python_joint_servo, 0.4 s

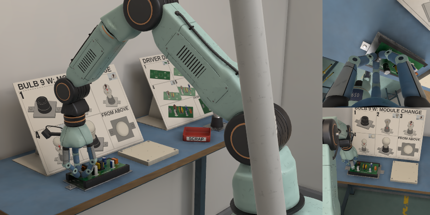R joints 11 31 97 -1 43 101, 484 -113 38, -1 -4 -100, -37 -93 4, 9, tips 0 -7 145, 13 8 146, -13 7 146. Torso joints 215. Camera -195 1038 607, 34 -90 -27, -94 -35 0
arm.servo_j([0.199, 0.537, 1.690, -0.014, 0.748, 1.760])
arm.gripper.move(0.009)
arm.move_thumb(0.000, -0.007, 0.145)
arm.move_index(0.013, 0.008, 0.146)
arm.move_middle(-0.013, 0.007, 0.146)
torso.move(0.215)

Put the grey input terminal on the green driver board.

arm.servo_j([0.199, 0.538, 1.690, -0.013, 0.747, 1.759])
arm.gripper.move(0.027)
arm.move_thumb(0.000, -0.021, 0.146)
arm.move_index(0.022, 0.012, 0.146)
arm.move_middle(-0.021, 0.013, 0.146)
